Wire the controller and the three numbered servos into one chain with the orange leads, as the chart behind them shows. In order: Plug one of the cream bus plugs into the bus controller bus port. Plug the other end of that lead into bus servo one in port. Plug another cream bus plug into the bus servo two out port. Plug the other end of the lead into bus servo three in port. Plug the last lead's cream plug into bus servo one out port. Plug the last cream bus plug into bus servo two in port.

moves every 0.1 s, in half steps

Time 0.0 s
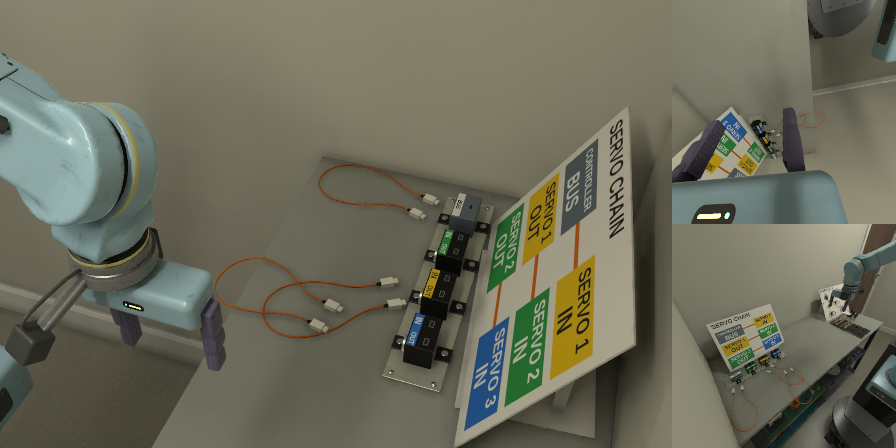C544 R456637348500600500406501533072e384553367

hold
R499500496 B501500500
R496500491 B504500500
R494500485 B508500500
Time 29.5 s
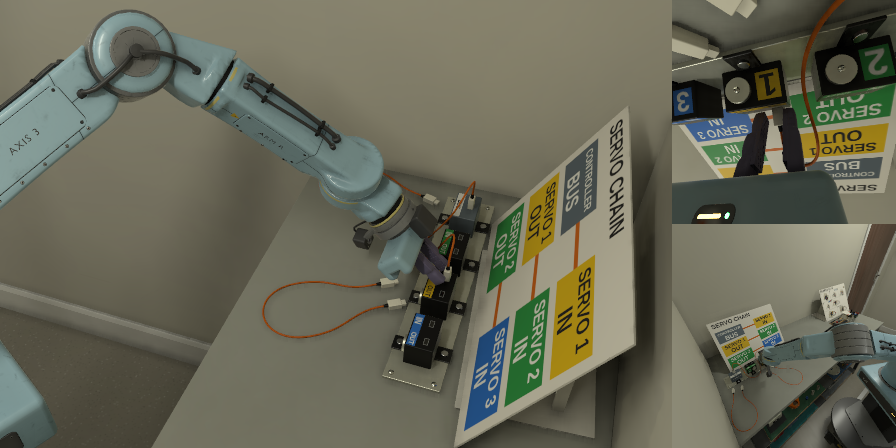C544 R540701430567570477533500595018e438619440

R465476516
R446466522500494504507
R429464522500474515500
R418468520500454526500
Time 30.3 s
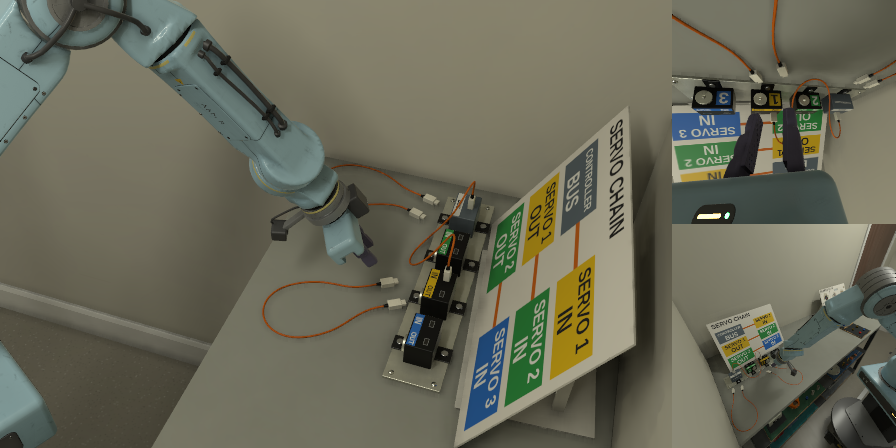C544 R512696434553584508483502599025e435589420

R496540501504474509500
R503524501501490504500
hold
hold
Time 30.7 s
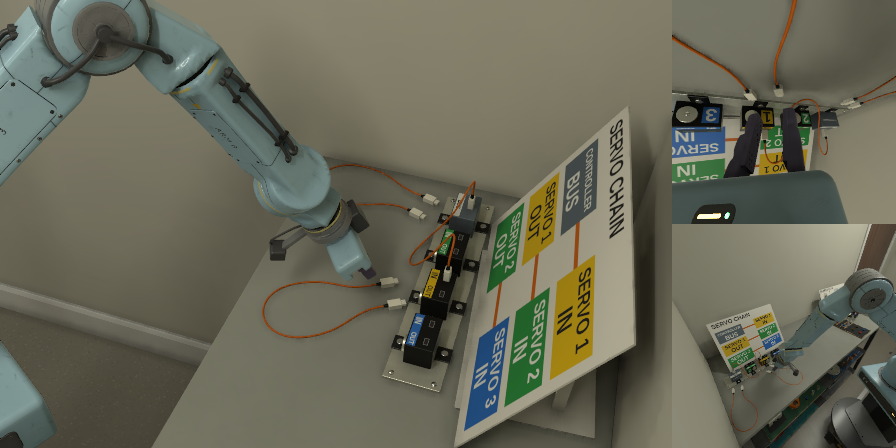C544 R511702435548586514471500596025e441592414

hold
hold
R502502499
hold
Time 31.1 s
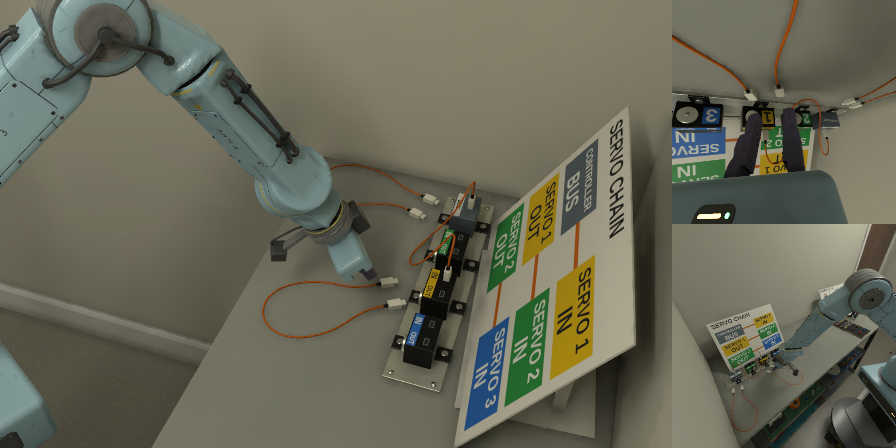C544 R512702435548586514471500596025e441592413

R500500500
hold
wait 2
R510512503500504500500
R520524507500508500500
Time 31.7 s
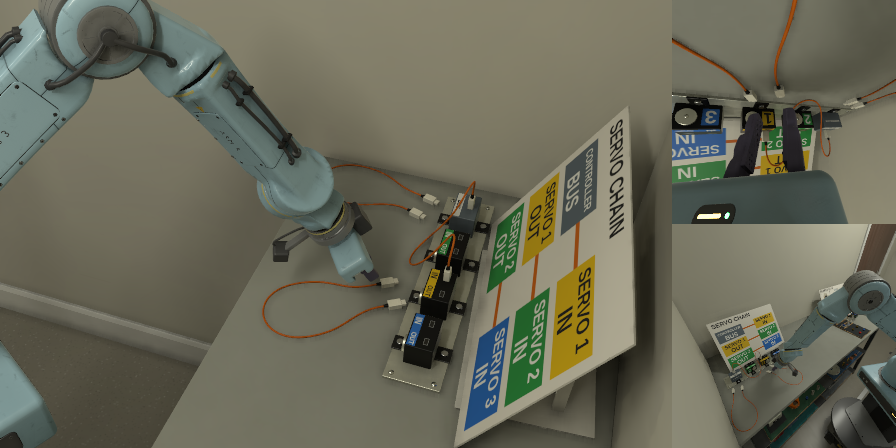C544 R513703435548586514473500596025e442593414

R528536510500510500500
R530540510500510500500
R525536507500508500500
R517528504
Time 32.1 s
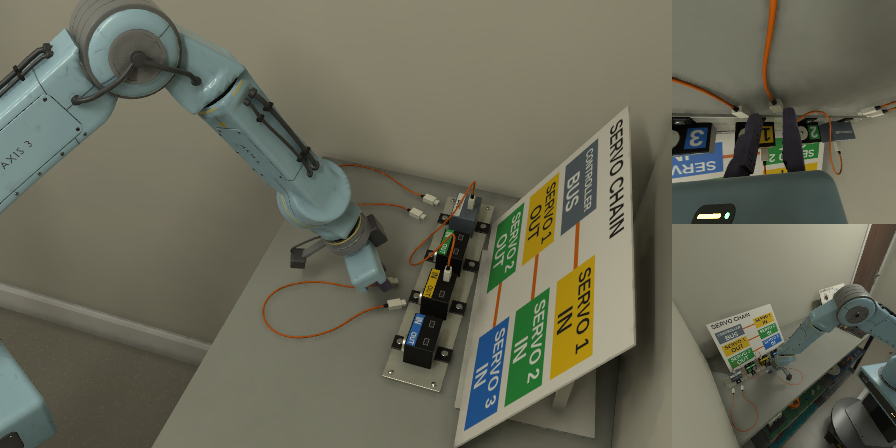C544 R519711437549587510480500598025e446601418

R510518503500500500500
R504512500
R503506501
hold
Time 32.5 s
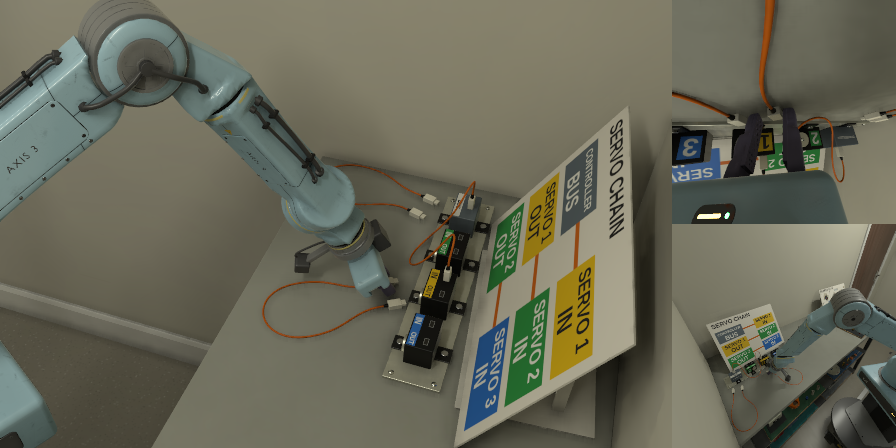C544 R520714438549587511479500598025e448604419

R500500500
R500498500500500500475
R500500500
hold
hold
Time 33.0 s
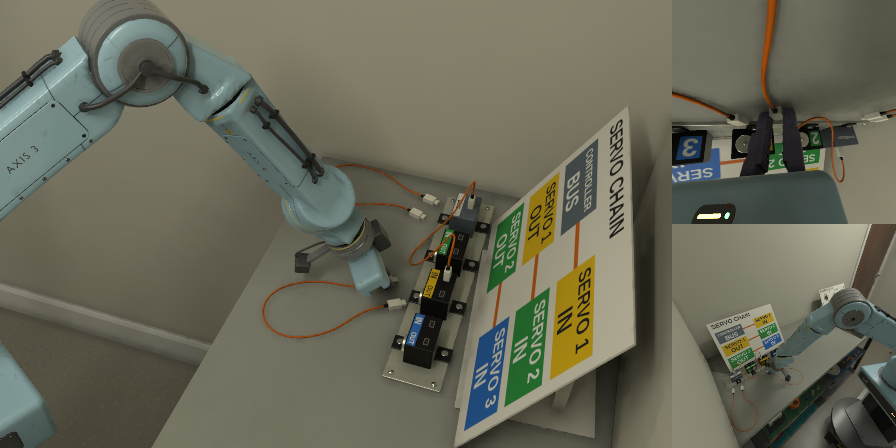C544 R520713438549587511479500598012e448604419

hold
hold
hold
hold
R500492500
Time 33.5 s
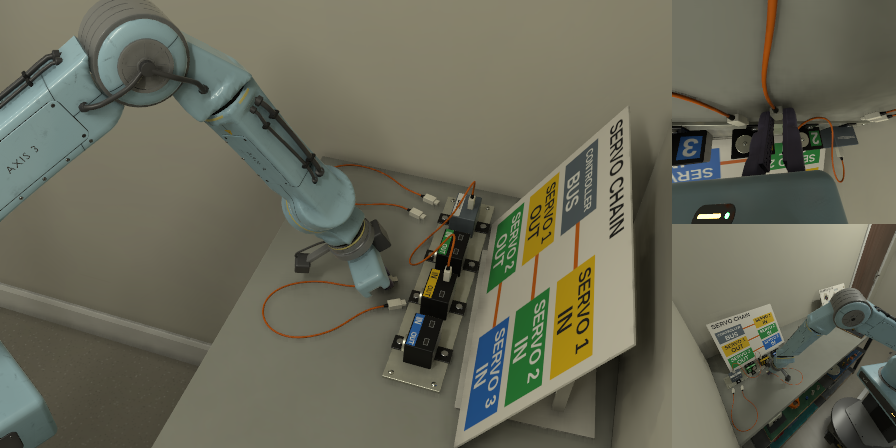C544 R520713438549587511479500598012e448604419

R500482500497496499500
R500470500482478492500
R502460499464458486500
R503458501452444483500
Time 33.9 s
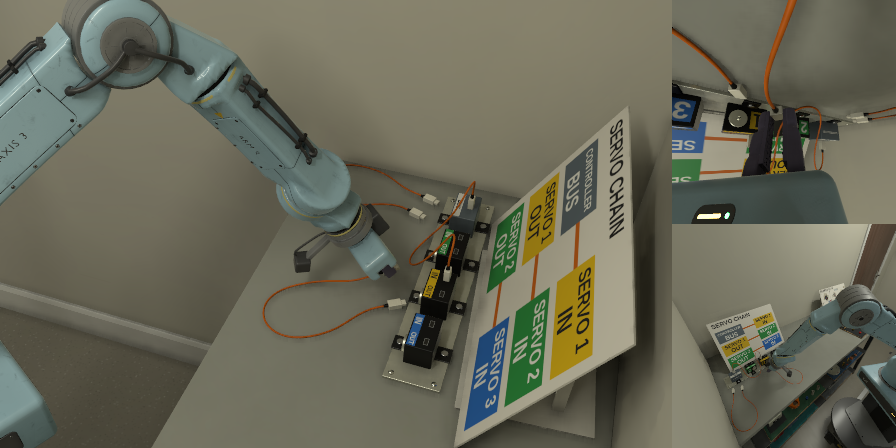C544 R520706437553584506459519589012e443601422

R506460498442438480500
R509460501437436482500
R513460506436438485500
R520464507434440486500
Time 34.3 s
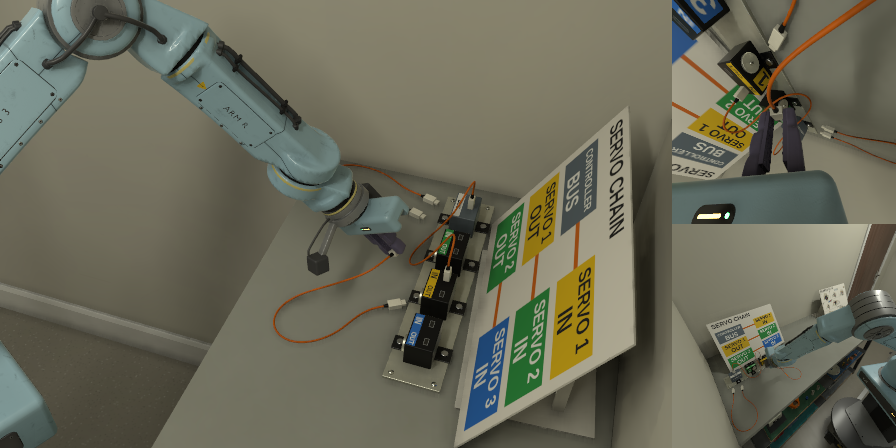C544 R522698438563577496431559542012e433600433

R524470512433442488500e476514536
R527476513430444492500
R533480513428444492500
R535486516425446496500
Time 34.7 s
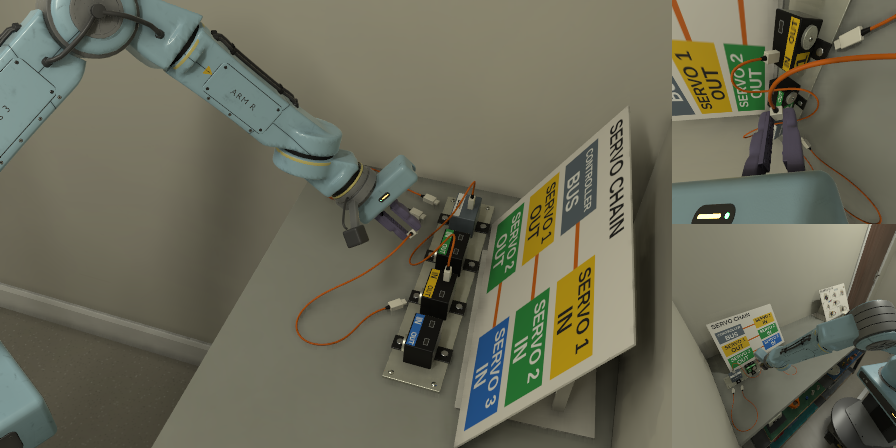C544 R528693441572568486431568475012e431604438

R536492516424450498500
R539494510423452501500
R538498508422454503500
R538500502421458506500
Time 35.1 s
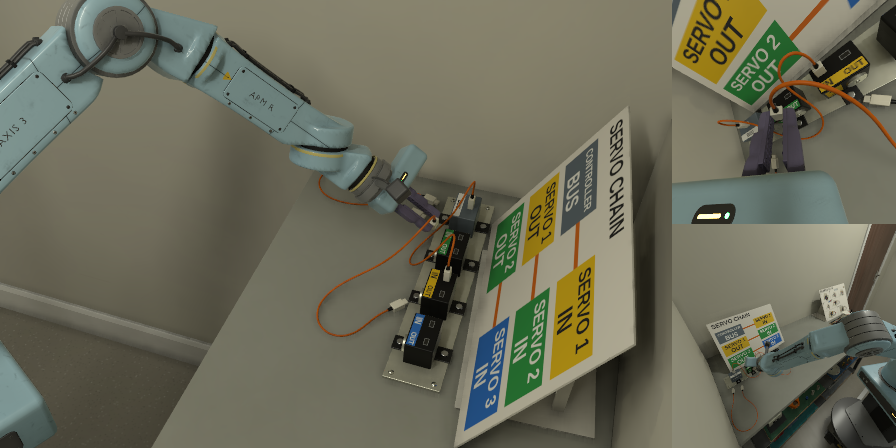C544 R537692443579557475450536421012e434610440

R539506495422460505500
R535514490442470506500
R530518490463484504500
R520520492484492502500
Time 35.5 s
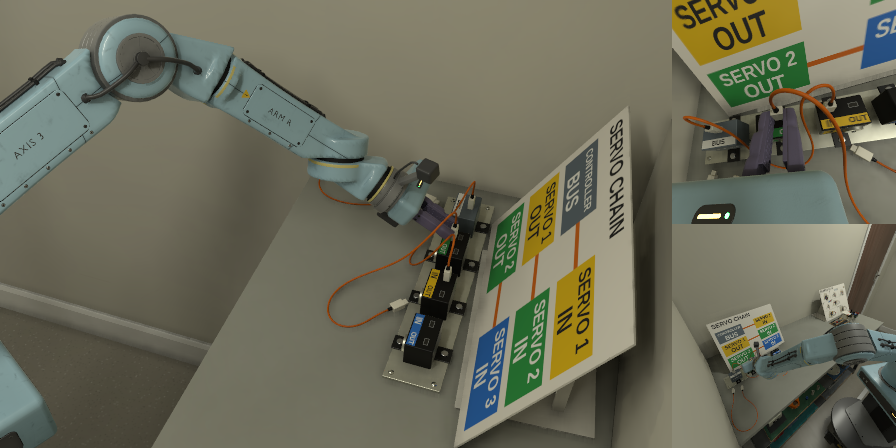C544 R544695441582549470465500406012e439620441

R511522496
R504514499
R502510499
hold
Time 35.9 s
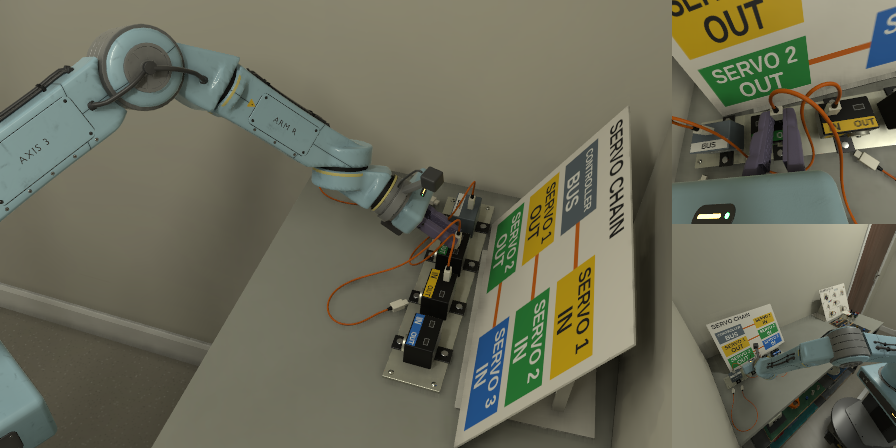C544 R545698441582549470466500406012e440623441

R500502500
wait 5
R500504500499500498500
R500508500
R500508500
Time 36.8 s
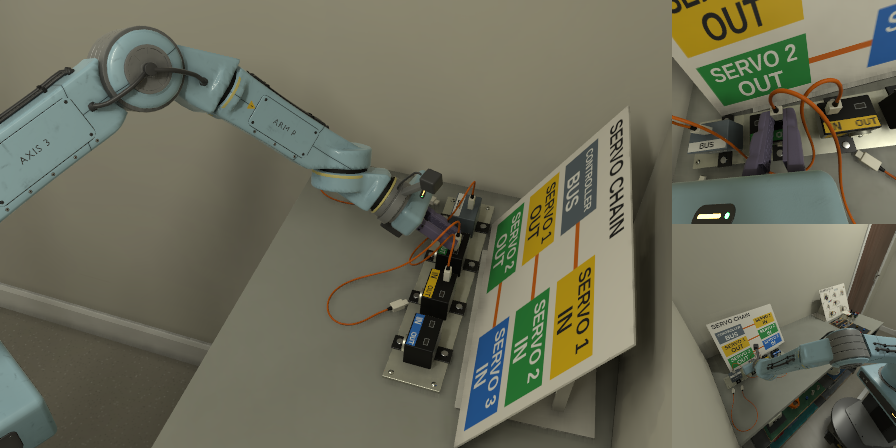C544 R545699441583548470466500406012e440624441

R501506497
R499506498500498500500
R500506500
R500508500
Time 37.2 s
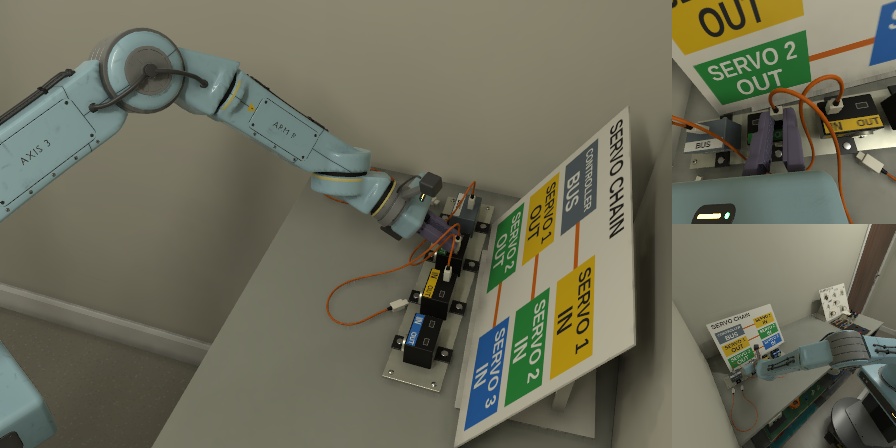C544 R545700441583548471467500406012e440625442

R500508500
R500510500
R502514499
R502518499
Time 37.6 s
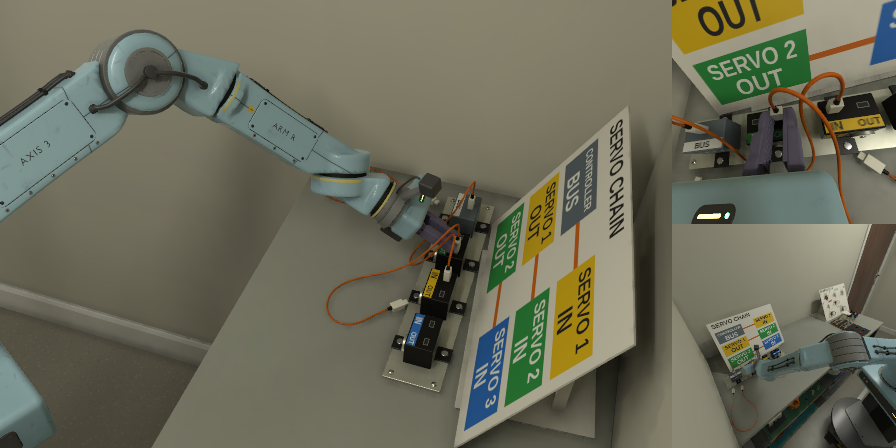C544 R545700441583547471467500406012e440626442

R502522499499500503500
hold
hold
R502506499
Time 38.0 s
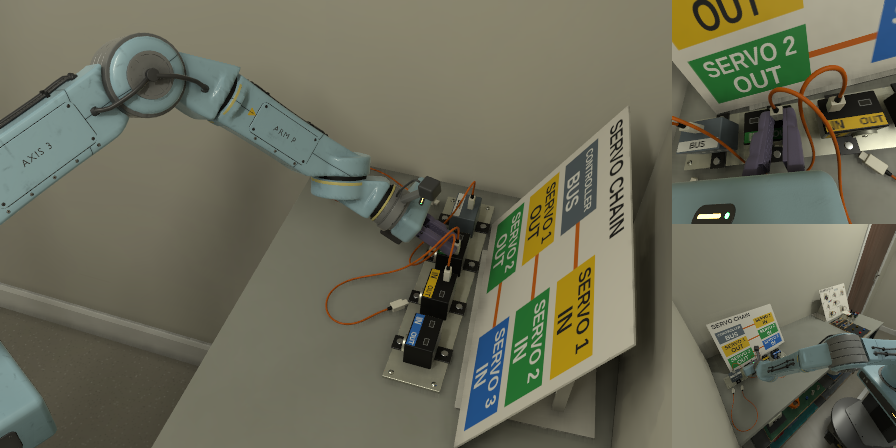C544 R545701441583547471467500406012e440627442

R500502500
R500500500
hold
R500498500
hold
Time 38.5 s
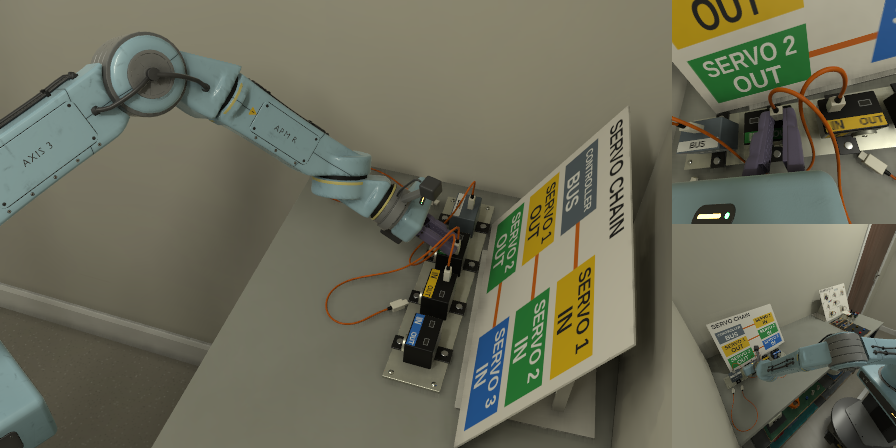C544 R545701441583548471467499406012e440627442

hold
R500500500500500500510
R500500500500500500506
hold
hold
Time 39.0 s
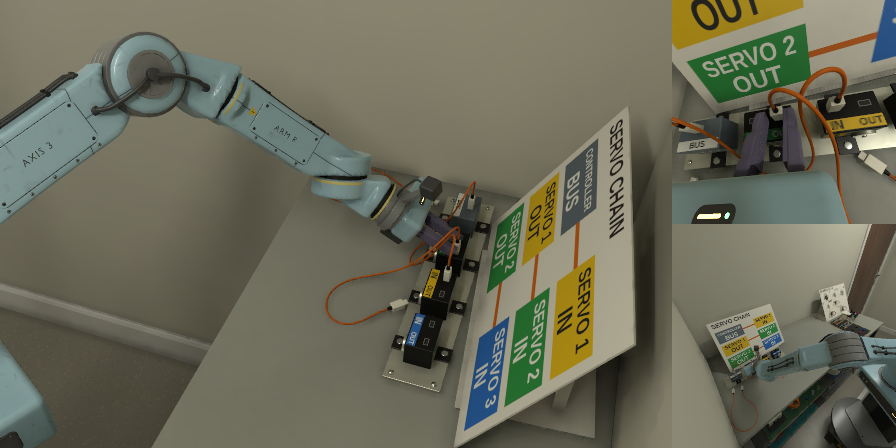C544 R545701440583548471467500406018e440626442

R496498501
R488492503
R473482507
R453470517500498500500
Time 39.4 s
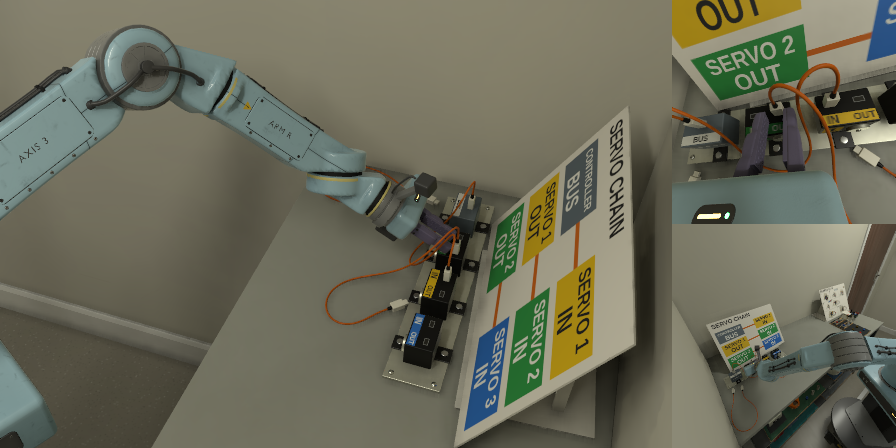C544 R542700441583548471467500406018e438624443

R444466516500492504507
R447472506499484509500
R453480495500480511500
R454484493501480513500e471446492
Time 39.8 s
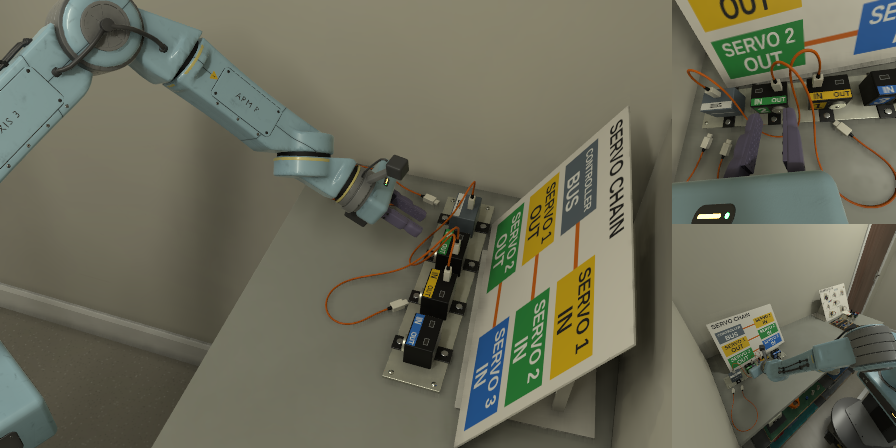C544 R530693443583552480477498403025e427613447

R455488486499480513500e495434465
R468496474500482511500e519434441
R477502468502482510500e535442426
R480504465501484508500e540452422
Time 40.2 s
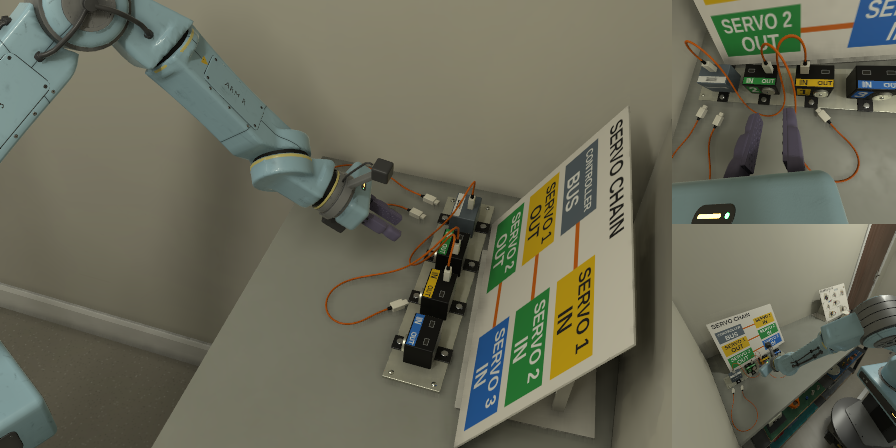C544 R523692438580559491492496400025e430599436

R480502465501482508500e538456418
R480504467501482508500e536462419
R483504468501484508500e531472427
R484504470500486506500e524478436
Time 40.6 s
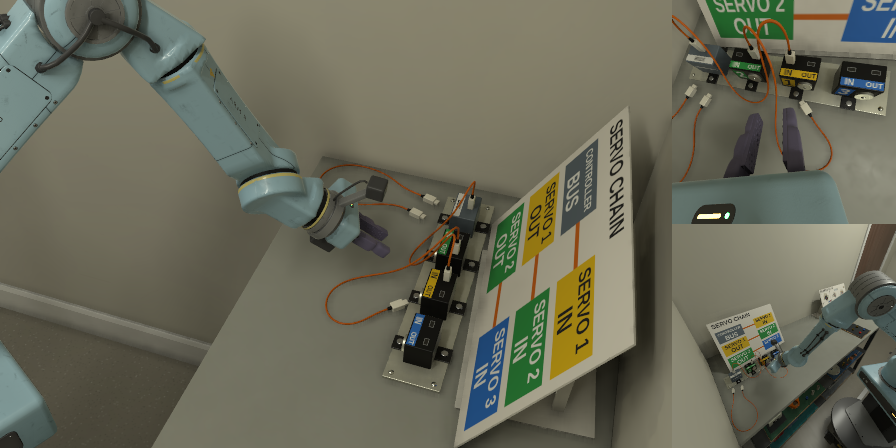C544 R518693431577564502505497400025e437591419

R486506471500486506500e519484445
R486508471500486506500e522488442
R484508472502486506500e529488422
R484510472502486506500e537492399
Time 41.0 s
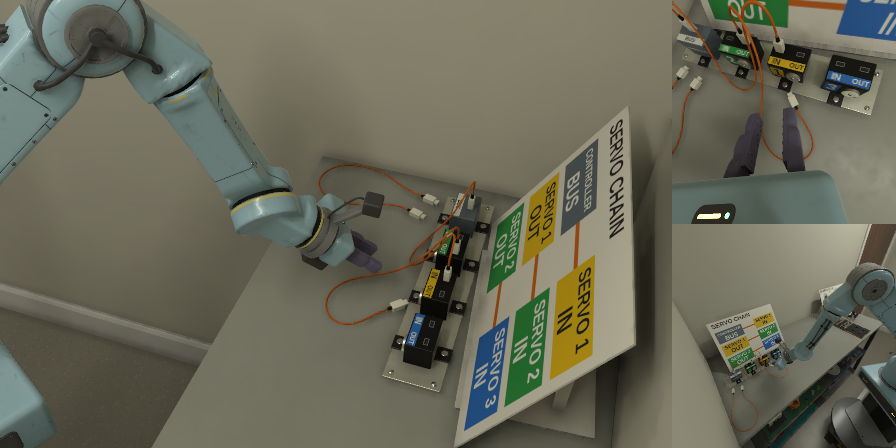C544 R515694425574567510516498401025e442588405

R486510471500486504500e542500384
R493516477501484504500e546516378
R500526483502484506500e550536377
R502532484502484506500e547548380
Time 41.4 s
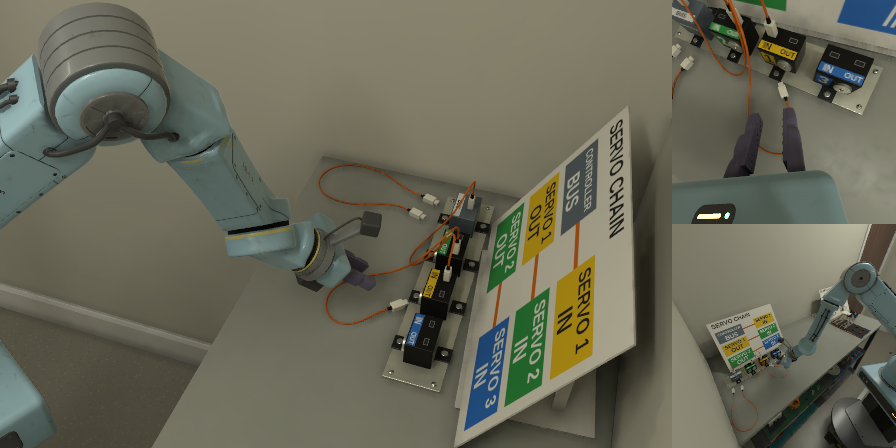C544 R513698420569570519527499404025e452591380

R504526490501490504500e532542418
R507520497e519530462
R505512502500498500500e509516490
hold
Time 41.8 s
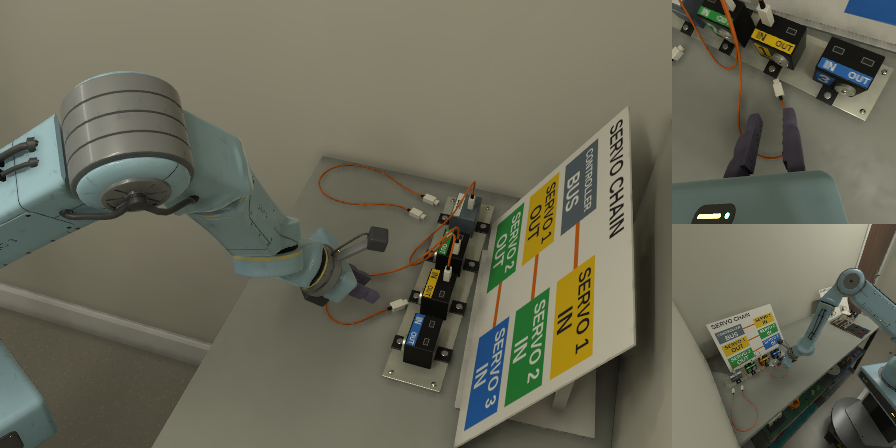C544 R514702419568570522532499405025e457598370

hold
hold
hold
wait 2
R513510506500498500500
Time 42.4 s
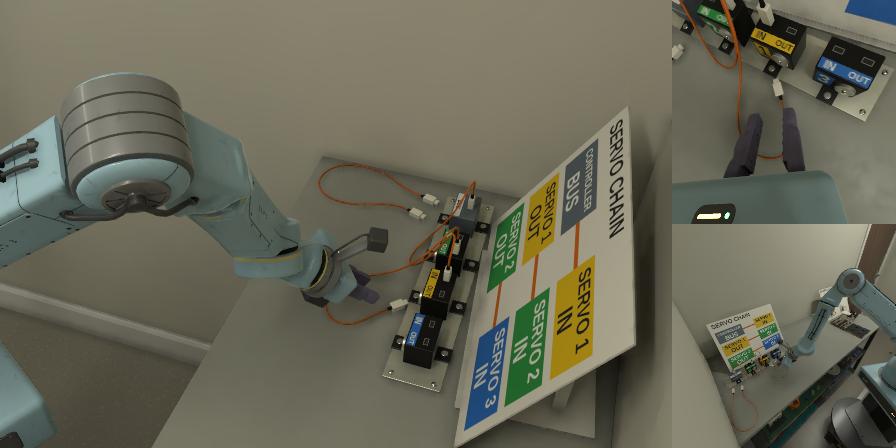C544 R514703419567570523532500405025e457598369

R525520509501494502500e518530491
R536530514501490502500e526544483
R539534512500490500500e526550485
R532534511500494500500e524550486
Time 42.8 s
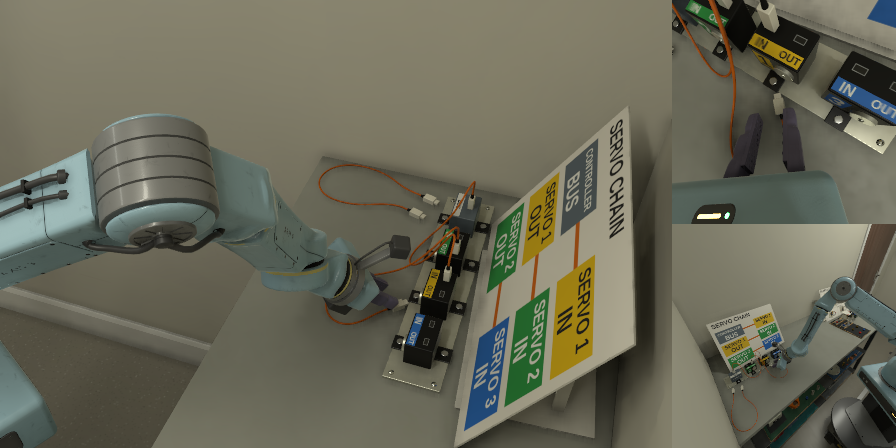C544 R522709421565571527538500407025e462606367

R520528507e519544484
R512518504e511528489
R507512501e506516498
Re502504499
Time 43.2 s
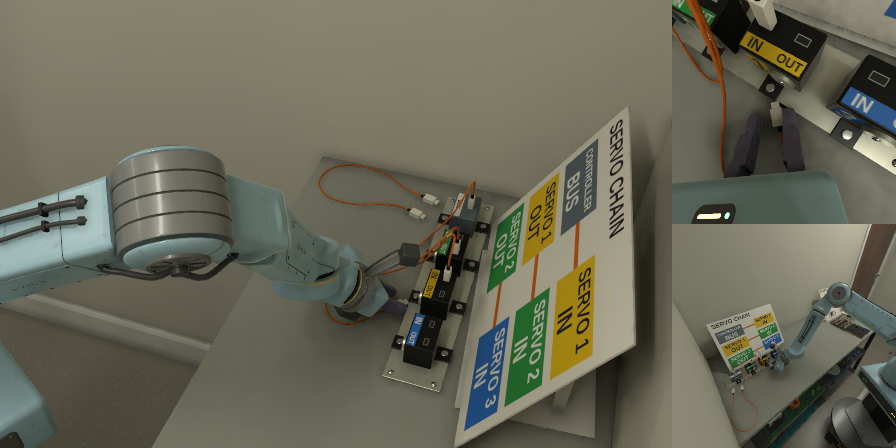C544 R524713422565571527538500408025e465613365

hold
hold
R500502500500500500475
hold
R500500500
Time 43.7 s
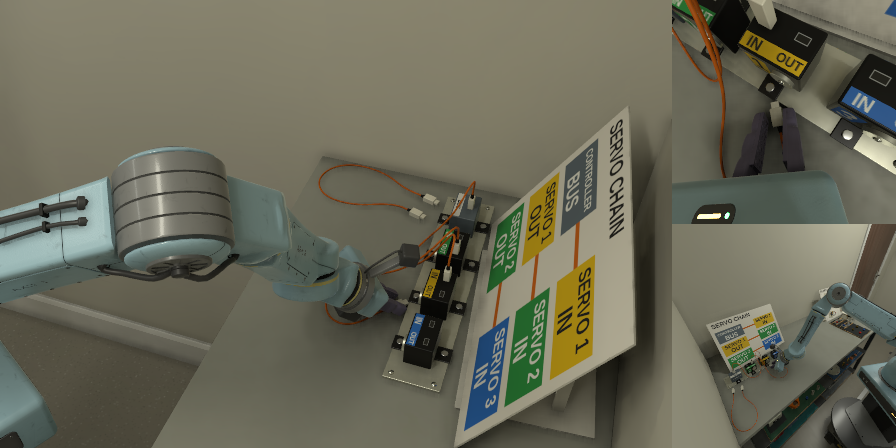C544 R524713422565571527538500408013e465613365

hold
hold
hold
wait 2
R499492498
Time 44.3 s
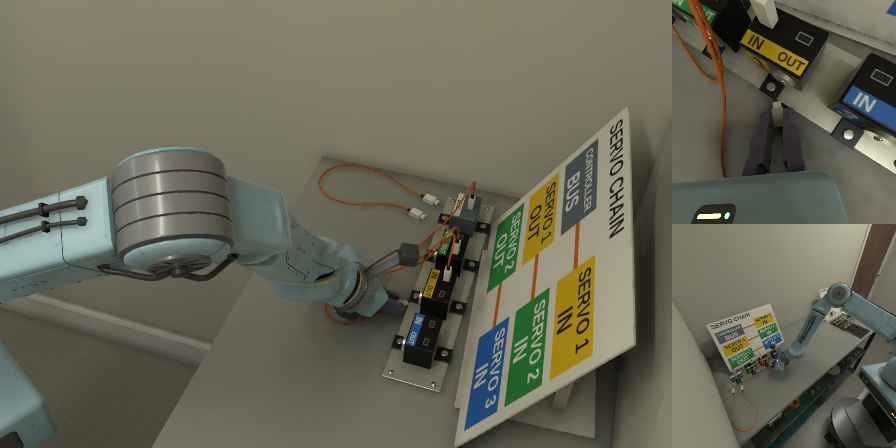C544 R524713422565571527539500408012e465613365

R499482498504504500500
R498474501518526508500
R496472501534550514500
R496470501545566516500
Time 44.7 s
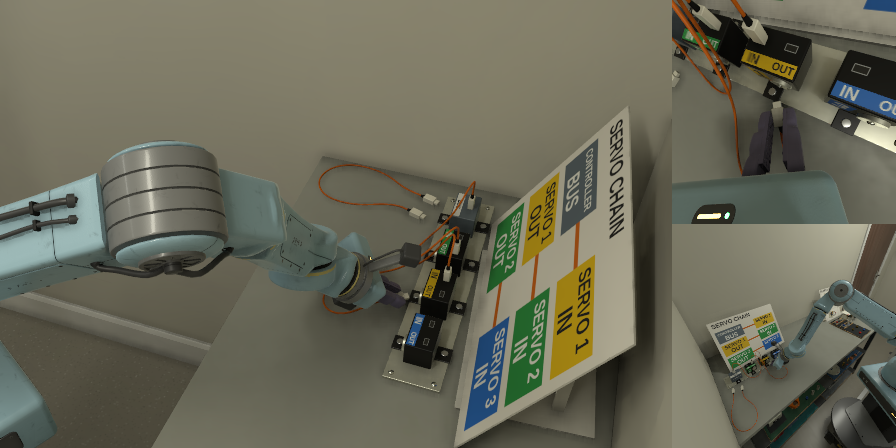C544 R524708422566571524519515403012e464610364

R497472497551572518500
R497476497552574518500
R497476499553576513500
R497476497554578511500
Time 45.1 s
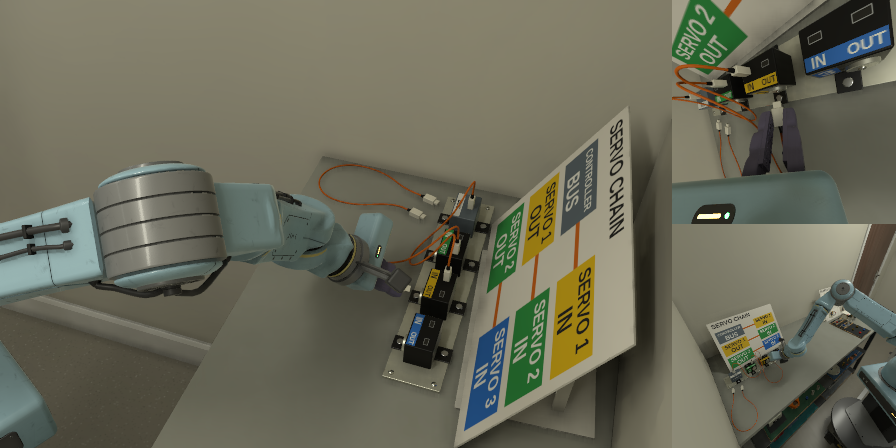C544 R523702422568572515463550422012e464612358

R498474494554576511500e504522473
R498474494555576508500e507528474
R500476494553578504500e506526478
R499476492553578503500
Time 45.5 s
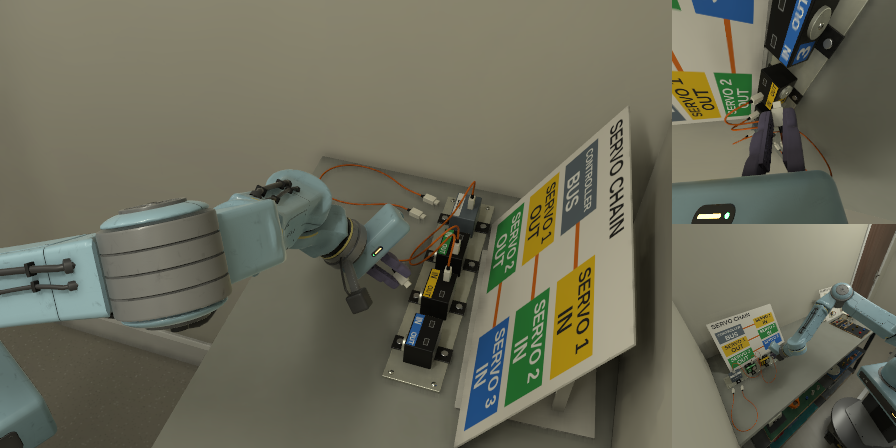C544 R522697421569573505429568481012e465617353

R501478487554578500500
R501480482555576497500e505528481
R505484481554576495500e505530481
R510490477555576493500e506534483
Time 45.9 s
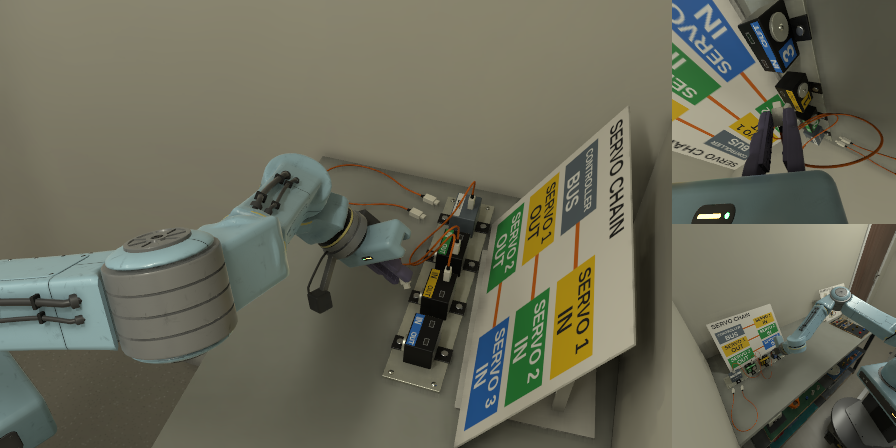C544 R523692417569572495439562550012e466623349

R513494478555576491500e507538484
R514498477554578489500e508542488
R518502480555578487500e509542494
R521506483553576483500e509548496
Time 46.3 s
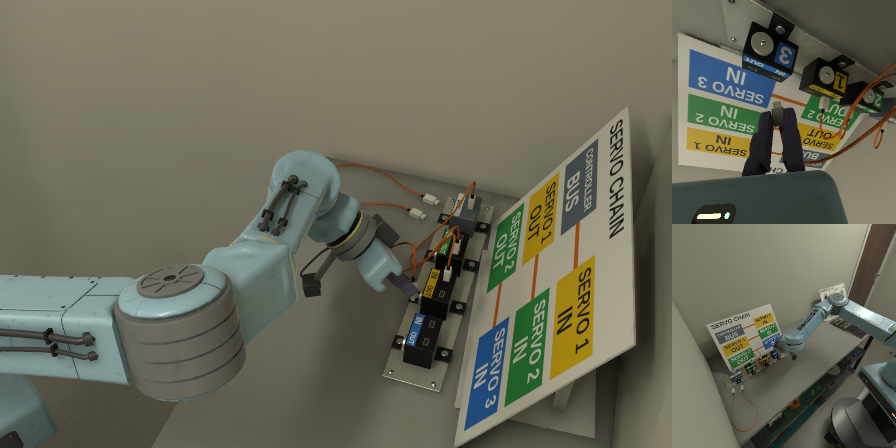C544 R526691412569571485487533594012e468632346

R523508487551572482500e509548501
R525514488542558485500e507524512
R526518490528540489500e503502514
R520520492515520494500e503498512
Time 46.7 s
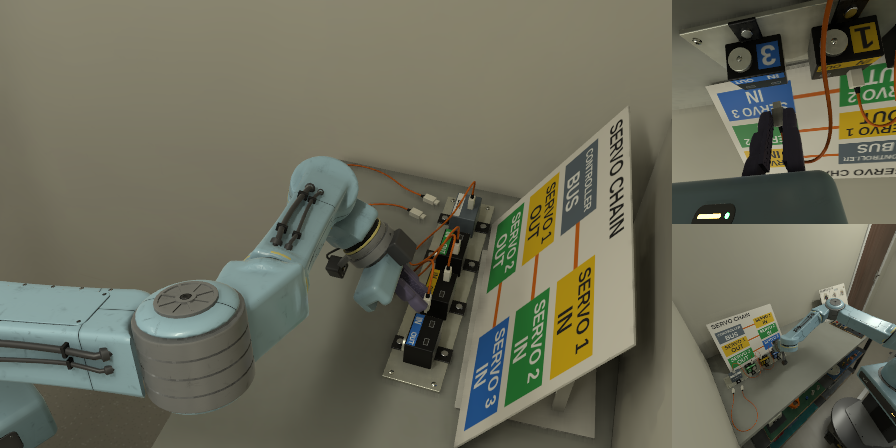C544 R532694409568570477531501595012e469637348

R511522496e502504506
R506516498e501500504
R502510499e500492506
hold
